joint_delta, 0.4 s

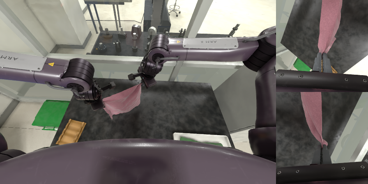R joints 97 26 -104 105 -67 -10 50, 494 -30 1126, 26 14 -96, 85 43 29, 3. L joints 114 45 -123 137 -75 -15 115, 374 205 1125, 26 14 -95, -85 -43 -30, 2. Torso joints 925. Base. Head 0 58. Camera 126 1 1622, 53 0 -85, 0 -100 0

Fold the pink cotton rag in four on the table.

R498468498430534519408502 L511500490494485501551498 B500500500
